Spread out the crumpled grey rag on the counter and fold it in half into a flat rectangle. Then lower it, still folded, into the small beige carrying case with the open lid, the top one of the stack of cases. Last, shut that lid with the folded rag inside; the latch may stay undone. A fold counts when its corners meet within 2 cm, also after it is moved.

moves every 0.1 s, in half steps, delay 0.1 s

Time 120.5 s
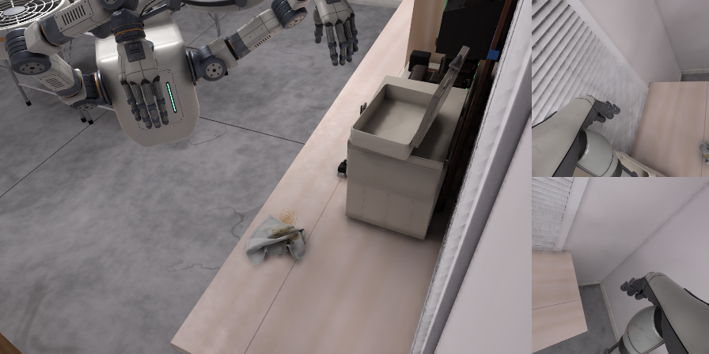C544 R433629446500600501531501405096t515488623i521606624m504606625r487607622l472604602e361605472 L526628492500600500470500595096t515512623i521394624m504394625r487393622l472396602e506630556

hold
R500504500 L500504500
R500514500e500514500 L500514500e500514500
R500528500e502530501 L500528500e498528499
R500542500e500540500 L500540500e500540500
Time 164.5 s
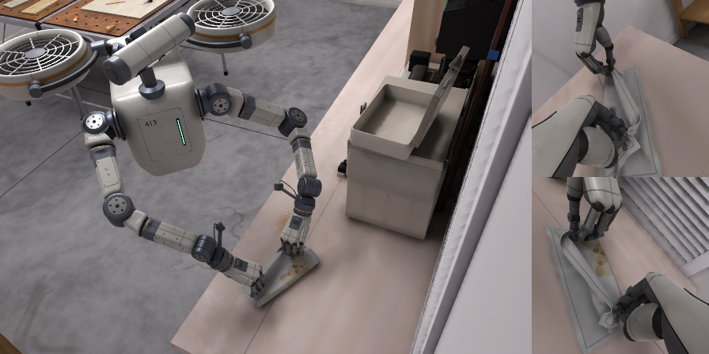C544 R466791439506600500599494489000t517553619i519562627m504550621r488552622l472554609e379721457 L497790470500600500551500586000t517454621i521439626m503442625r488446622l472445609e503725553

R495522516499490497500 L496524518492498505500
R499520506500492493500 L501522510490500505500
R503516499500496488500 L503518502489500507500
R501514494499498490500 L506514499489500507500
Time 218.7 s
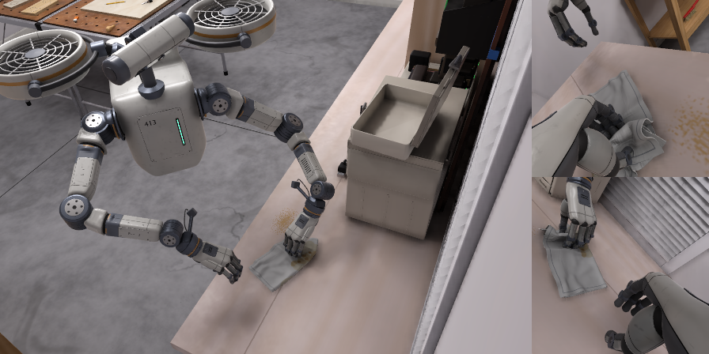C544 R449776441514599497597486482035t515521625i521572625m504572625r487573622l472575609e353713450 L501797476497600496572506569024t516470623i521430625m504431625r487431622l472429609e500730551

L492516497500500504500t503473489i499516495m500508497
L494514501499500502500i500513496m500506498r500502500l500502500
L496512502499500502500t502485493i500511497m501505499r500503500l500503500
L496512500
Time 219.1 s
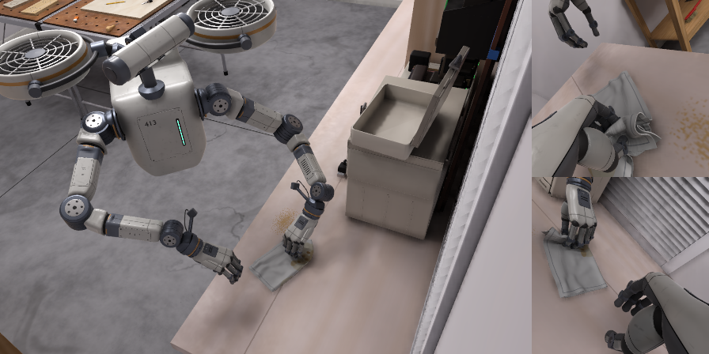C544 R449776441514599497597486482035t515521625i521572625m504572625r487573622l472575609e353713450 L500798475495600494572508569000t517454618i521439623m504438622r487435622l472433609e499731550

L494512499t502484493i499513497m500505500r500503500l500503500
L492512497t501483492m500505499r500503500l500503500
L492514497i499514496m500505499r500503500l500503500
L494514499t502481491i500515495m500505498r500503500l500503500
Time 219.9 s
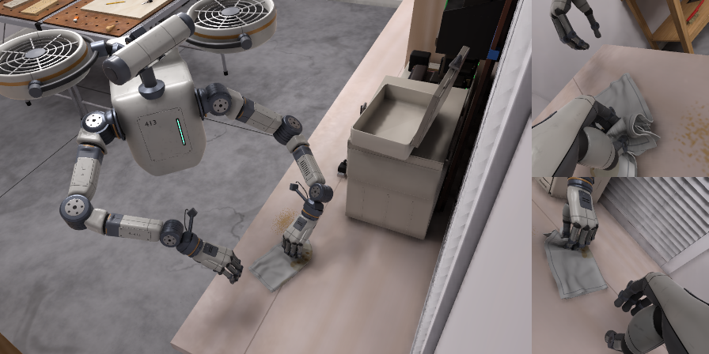C544 R449776441514599497597486482035t515521625i521572625m504572625r487573622l472575609e353713450 L498797474494600493572509569000t517454620i520439625m504441624r487443622l473440609e499732549

Lt502479489m501506498l500502500
hold
L496514502
L496508502i500518494
L496500502m500507497
L496488502t502478488i500518493r500501500l500501500
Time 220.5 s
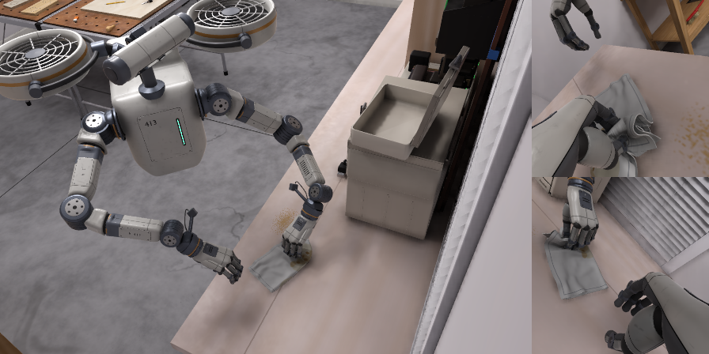C544 R449776441514599497597486482035t515521625i521572625m504572625r487573622l472575609e353713450 L498797474494600494572509569000t517453620i520439625m505441624r487443622l472442609e499732550

L497476501i500519493m500507497
L498468499m500507497r500502500e515478507
L499468497t502478488
L499474497m500507497l500501500
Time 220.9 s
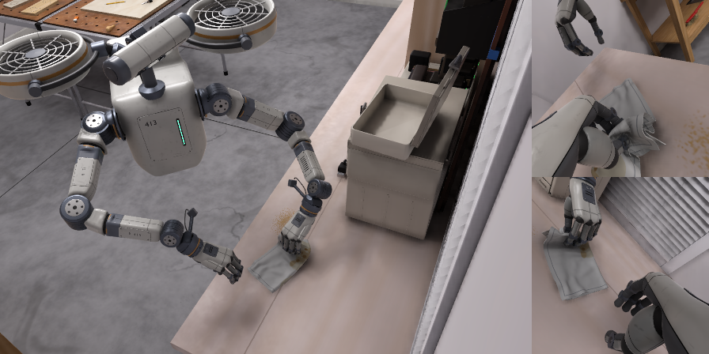C544 R449776441514599497597486482035t515521625i521572625m504572625r487573622l472575609e353713450 L498792474494600495572508569000t518453620i523439626m504443624r487445622l472442609e501729551

L498480499t501477488i497519492
hold
L500496500
Li499521492r500501500l501501500
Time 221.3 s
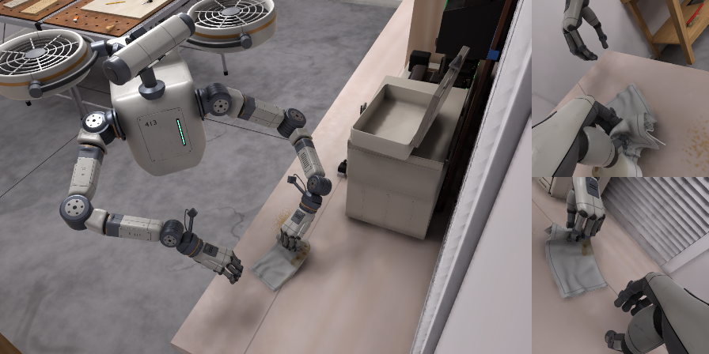C544 R449776440514599497597486482035t515521625i521572625m504572625r487573622l472575609e353713450 L497788474494600495572508569000t517452621i521438626m504443624r487445622l472443609e502726552

Li499521492m501507497
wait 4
R500494500 L500496500
R500484500e500482500 L500486500e500484500
R500474500e500470500 L500472500e498472499
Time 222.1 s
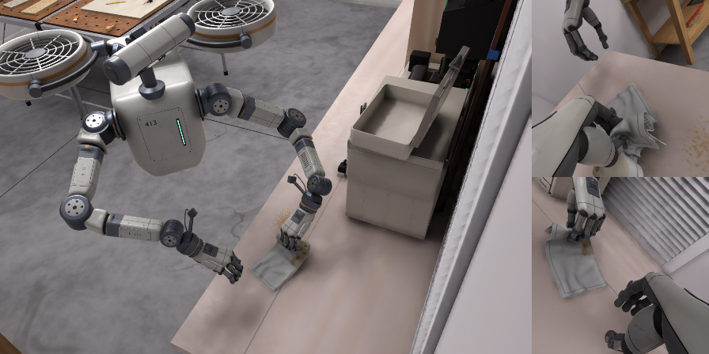C544 R449776441514599497597486482035t515521625i521572625m504572625r487573622l472575609e353713450 L497788474494600494572508569000t518452621i522438626m504443624r487446622l473444609e503726552

R500464500e502462501 L500464500e498462499
R500456500e500456500 L500456500m500507497e500456500
R500446500e498452499 L500448500e503452502
R500448500e498454499 L500448500t502477487e503454502
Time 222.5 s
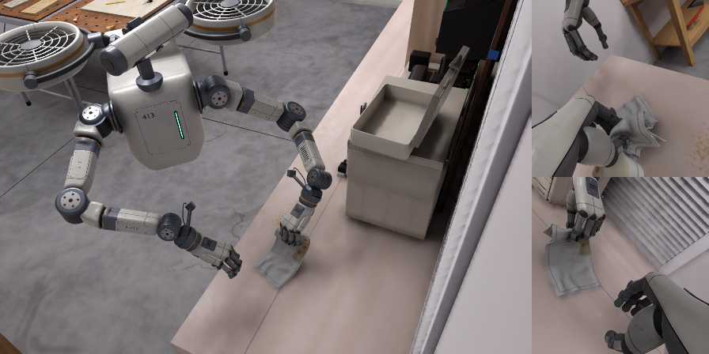C544 R449768440514599497597486482035t515521625i521572625m504572625r487573622l472575609e353705450 L497780474494600495572508569000t518452621i522438626m504443624r487446622l473444609e502718552

R500458500e500458500 L500456500e502458501
R500462500e500460500 L500460500e500460500
R500462500e500460500 L500462500e498460499
R500462500e500460500 L498462499e498460499
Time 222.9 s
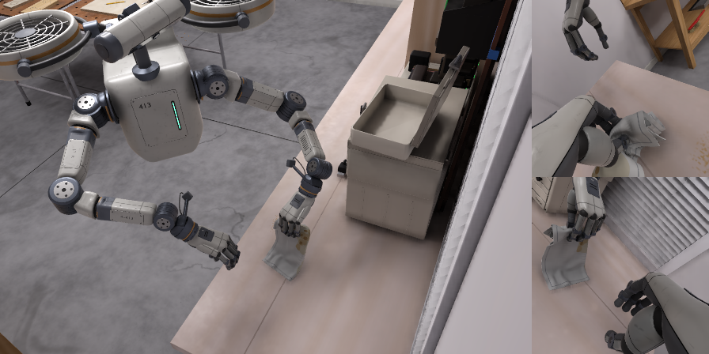C544 R449756440514599497597486482035t515521625i521572625m504572625r487573622l472575609e353693450 L497768474494600495572508569000t518452621i522438626m504443624r487446622l473444609e503706552

R500460500e500460500 L498460499e500460500
R500460500e500460500 L500460500e500460500
R500460500e500460500 L502460501e500460500
R500460500e500460500 L500460500e500460500
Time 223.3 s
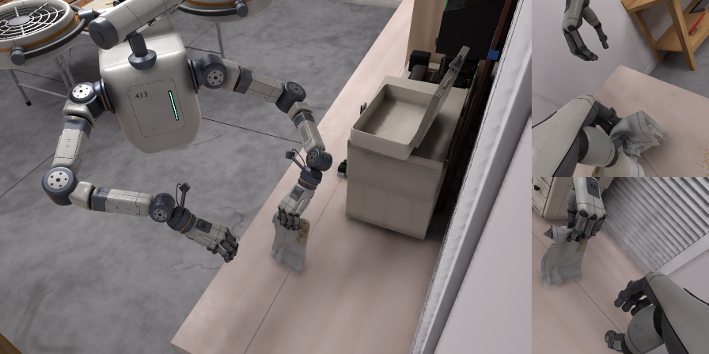C544 R449747440514599497597486482035t515521625i521572625m504572625r487573622l472575609e353684450 L497759473494600495572508569000t518452621i522438626m504443624r487446622l473444609e503697552

R500460500e500460500 L500460500e500460500
R500460500e500460500 L500460500e500460500
R500460500e500460500 L500460500e500460500
R500462500e500460500 L500460500e500460500
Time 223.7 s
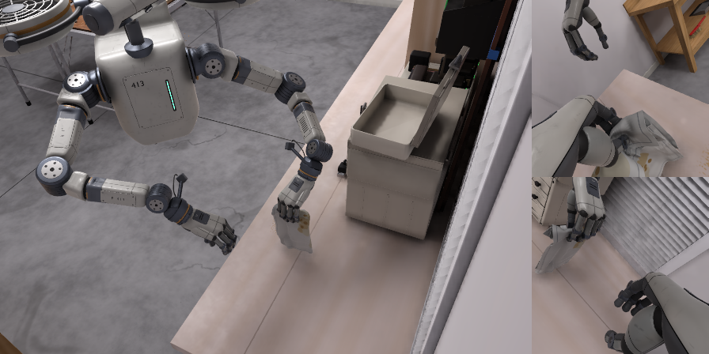C544 R449739440514599497597486482035t515521625i521572625m504572625r487573622l472575609e353677450 L497752473494600495572508569000t518452621i522438626m504443624r487446622l473444609e503691552

R500462500e500462500 L500462500e500462500
R500464500e500462500 L500464500e500464500
R500466500e500464500 L500466500e498464499
R500472500e501466503 L500472500e497466498
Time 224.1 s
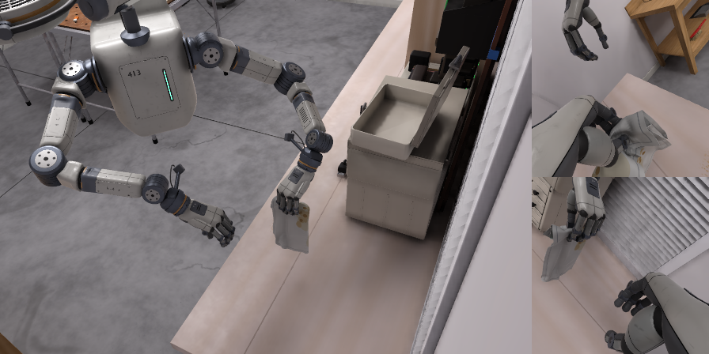C544 R449730440514599497597486482035t515521625i521572625m504572625r487573622l472575609e353666450 L497742473494600495572508569000t518452621i522438626m504443624r487446622l473444609e503680552

R500484500e501478503 L500484500e497478498
hold
hold
hold
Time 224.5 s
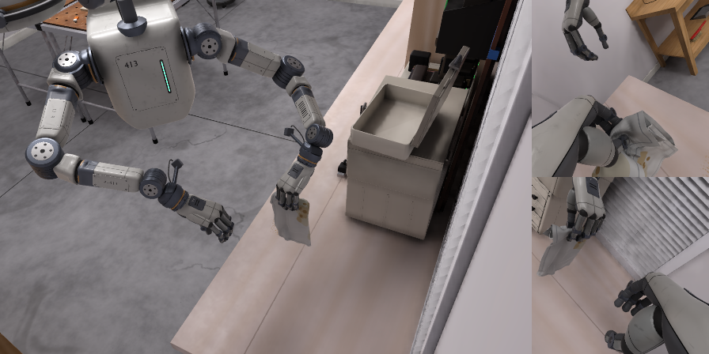C544 R449727440514599497597486482035t515521625i521572625m504572625r487573622l472575609e354664450 L497739474494600495572508569000t518452621i522438626m504443624r487446622l473444609e502677552

hold
hold
hold
hold
